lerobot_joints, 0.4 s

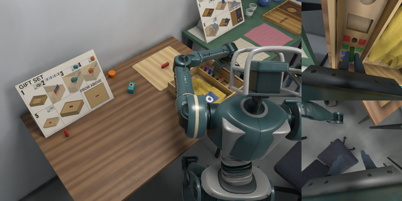R joints 137 79 -118 131 -72 98 -54, 311 -311 177, 1 0 -100, 96 27 0, 55. L joints 90 7 -93 73 75 -92 107, 548 19 73, 23 18 -96, -65 76 -1, 15. Torso joints 288. Base. Camera -618 383 1172, 64 1 -76, 2 -100 1
{"right_j1.pos": 136.9, "right_j2.pos": 78.5, "right_j3.pos": -117.6, "right_j4.pos": 130.7, "right_j5.pos": -71.7, "right_j6.pos": 98.4, "right_j7.pos": -54.3, "right_grip.pos": 50, "left_j1.pos": 90.4, "left_j2.pos": 6.9, "left_j3.pos": -92.8, "left_j4.pos": 72.9, "left_j5.pos": 74.9, "left_j6.pos": -92.0, "left_j7.pos": 106.9, "left_grip.pos": 14, "t1.pos": 288.3, "forward.pos": 0.0, "left.pos": 0.0, "turn_left.pos": 0.0}

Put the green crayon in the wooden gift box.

{"right_j1.pos": 136.9, "right_j2.pos": 78.5, "right_j3.pos": -117.6, "right_j4.pos": 130.7, "right_j5.pos": -71.7, "right_j6.pos": 98.5, "right_j7.pos": -54.3, "right_grip.pos": 50, "left_j1.pos": 90.1, "left_j2.pos": 6.8, "left_j3.pos": -92.9, "left_j4.pos": 73.0, "left_j5.pos": 74.7, "left_j6.pos": -91.8, "left_j7.pos": 107.1, "left_grip.pos": 10, "t1.pos": 288.3, "forward.pos": -0.1, "left.pos": 0.1, "turn_left.pos": 0.0}
